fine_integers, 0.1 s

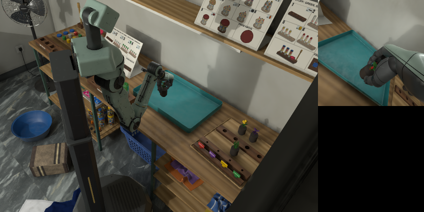R 470 252 219, 0 -1 -100, 86 51 0, 42, tips 20 25 149, 31 86 150, 9 86 150, -14 51 68. Base. Camera -116 -1086 1400, 28 68 -68, 93 -36 3
47004,25182,21869,15548,27219,-50,4172,1978,2506,14860,3120,8571,14990,859,8605,14963,-1359,5074,6767,0,0,0

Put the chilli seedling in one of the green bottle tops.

44159,29794,22021,15082,27633,-72,2687,2057,3574,14673,3025,8088,14906,837,8053,14797,-1357,5077,6760,-1,-7,-2
